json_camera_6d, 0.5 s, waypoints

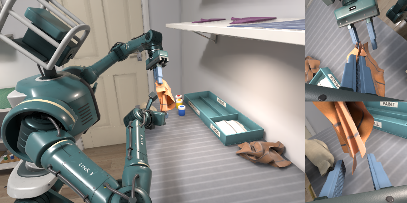R 36 58 830, 45 -1 89, 89 12 -44, 38. L 27 -83 826, 10 97 -23, -52 25 82, 3. Base. Camera 498, -7 -92 -39
{"right": {"position": [0.036, 0.058, 0.830], "rotation": [0.105, -0.992, -0.068, 0.889, 0.125, -0.441], "gripper": 0.038}, "left": {"position": [0.027, -0.083, 0.826], "rotation": [-0.847, -0.034, -0.530, -0.521, 0.246, 0.817], "gripper": 0.003}, "base": [0.000, 0.000, 0.000]}

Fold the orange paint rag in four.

{"right": {"position": [0.035, 0.058, 0.831], "rotation": [0.103, -0.993, -0.065, 0.894, 0.121, -0.431], "gripper": 0.000}, "left": {"position": [0.028, -0.082, 0.826], "rotation": [-0.848, -0.034, -0.530, -0.521, 0.246, 0.818], "gripper": 0.004}, "base": [0.000, 0.000, 0.000]}
